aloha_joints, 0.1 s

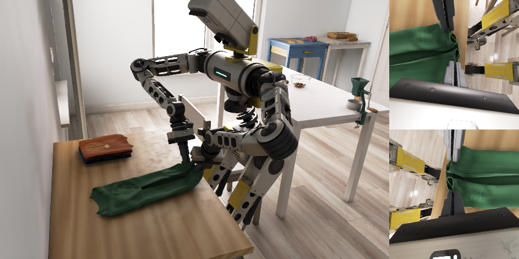R joints 80 33 -119 130 -129 42 1, 252 -7 53, -1 48 -88, 95 29 15, 4. L joints 75 56 -117 137 -128 42 -17, 242 88 53, 1 -49 -87, -95 26 -15, 4. Torso joints 373. Base. Camera 793 1041 710, -44 -80 -41, -88 47 3
[1.305, 0.973, -2.046, 2.394, -2.226, 0.735, -0.295, 0.03, 1.402, 0.581, -2.082, 2.269, -2.256, 0.736, 0.011, 0.03, 0.373, 0.000, 0.000, 0.000]

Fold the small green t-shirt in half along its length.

[1.304, 0.973, -2.046, 2.395, -2.227, 0.734, -0.295, 0.02, 1.402, 0.580, -2.082, 2.268, -2.256, 0.737, 0.011, 0.01, 0.373, 0.000, 0.000, 0.000]
